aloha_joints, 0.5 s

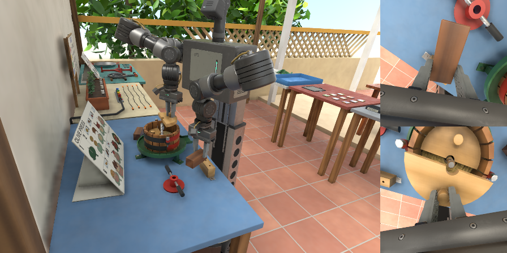R joints 109 -1 -103 129 -67 7 28, 332 -23 1042, 0 1 -100, 20 -98 -1, 20. L joints 102 33 -122 135 -65 -10 16, 373 236 962, 0 0 -100, 15 -99 0, 39. Torso joints 808. Base. Camera 978 794 1471, -63 -65 -43, -74 68 5
[1.788, 0.581, -2.125, 2.363, -1.132, -0.172, 0.272, 0.36, 1.906, -0.020, -1.797, 2.250, -1.175, 0.116, 0.483, 0.18, 0.808, 0.000, 0.000, 0.000]

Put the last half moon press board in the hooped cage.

[1.789, 0.582, -2.125, 2.366, -1.132, -0.173, 0.274, 0.00, 1.795, -0.067, -1.888, 2.213, -1.183, -0.016, 0.468, 0.00, 0.808, 0.000, 0.000, 0.000]
